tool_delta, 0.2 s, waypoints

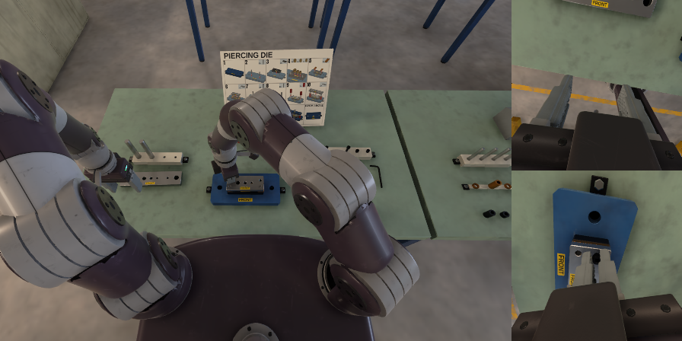R -89 782 402, 0 100 0, -33 0 94, 11. L -379 672 316, 0 100 -1, 100 0 1, 63. Base. Head -1 61. Camera 1726, 0 88 48, 100 0 0

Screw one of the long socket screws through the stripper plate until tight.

R500500500500500558489 L500500500500500500499 B499500500 E500500
